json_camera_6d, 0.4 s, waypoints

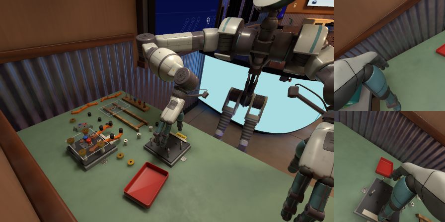R 18 107 741, -4 85 53, -63 39 -67, 119, tips 22 -11 153, 33 127 155, 9 130 155. L 297 183 392, -5 83 56, 55 -45 71, 119, tips 21 14 152, 30 -130 154, 6 -130 154. Base. Camera 600, 4 -83 -56
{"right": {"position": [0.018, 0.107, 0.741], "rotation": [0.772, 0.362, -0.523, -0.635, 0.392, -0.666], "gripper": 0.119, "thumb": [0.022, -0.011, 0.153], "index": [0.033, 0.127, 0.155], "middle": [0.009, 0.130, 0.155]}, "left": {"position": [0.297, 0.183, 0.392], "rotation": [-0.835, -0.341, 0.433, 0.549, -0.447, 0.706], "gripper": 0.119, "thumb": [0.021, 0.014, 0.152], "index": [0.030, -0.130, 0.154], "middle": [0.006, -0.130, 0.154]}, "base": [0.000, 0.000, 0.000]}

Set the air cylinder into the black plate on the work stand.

{"right": {"position": [-0.045, 0.083, 0.747], "rotation": [0.851, 0.300, -0.431, -0.524, 0.445, -0.726], "gripper": 0.086, "thumb": [0.021, 0.007, 0.153], "index": [0.033, 0.110, 0.155], "middle": [0.009, 0.113, 0.155]}, "left": {"position": [0.297, 0.183, 0.392], "rotation": [-0.835, -0.341, 0.433, 0.549, -0.447, 0.706], "gripper": 0.119, "thumb": [0.021, 0.014, 0.152], "index": [0.030, -0.130, 0.154], "middle": [0.006, -0.130, 0.154]}, "base": [0.000, 0.000, 0.000]}
